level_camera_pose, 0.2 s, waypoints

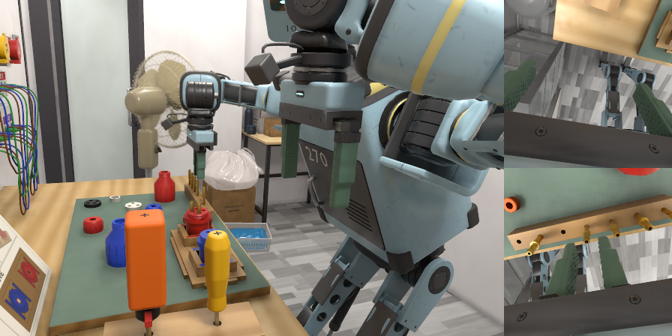R -132 269 952, 0 100 0, -37 0 93, 24. L 80 126 433, 1 100 0, -37 0 93, 110. Base. Camera 383, 1 25 97, 100 -5 0
R467567488500600500463500593024 L520532358501600500463500593110 B500500500

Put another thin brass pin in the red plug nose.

R467572488500600500463500593024
